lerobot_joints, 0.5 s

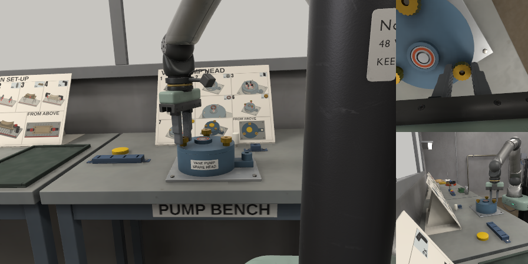R joints -46 28 -11 95 6 57 153, 463 325 96, 0 0 -100, -87 50 0, 27. Torso joints 476. Camera -237 225 272, 97 9 -22, 8 -100 -4
{"j1.pos": -45.5, "j2.pos": 28.3, "j3.pos": -10.7, "j4.pos": 95.2, "j5.pos": 5.9, "j6.pos": 57.1, "j7.pos": 152.7, "grip.pos": 24, "t1.pos": 476.3}

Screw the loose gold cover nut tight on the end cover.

{"j1.pos": -41.6, "j2.pos": 28.0, "j3.pos": -5.4, "j4.pos": 95.2, "j5.pos": 2.9, "j6.pos": 56.9, "j7.pos": 130.5, "grip.pos": 38, "t1.pos": 476.3}
